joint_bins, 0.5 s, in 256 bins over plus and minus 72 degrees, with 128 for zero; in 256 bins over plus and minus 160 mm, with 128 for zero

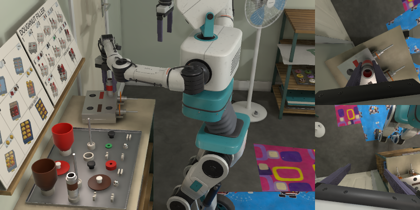R joints -13 130 25 108 -50 85 -150, 382 -336 297, 0 0 -100, 0 100 0, 128. L joints 84 -1 -82 53 81 -93 143, 552 -13 99, 0 0 -100, -100 0 0, 38. Torso joints 348. Base. Camera -351 1618 1128, 31 -79 -52, -93 -37 1

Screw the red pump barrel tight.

128 128 128 129 127 127 128 255 128 128 126 127 130 129 28 0 131 128 128 128
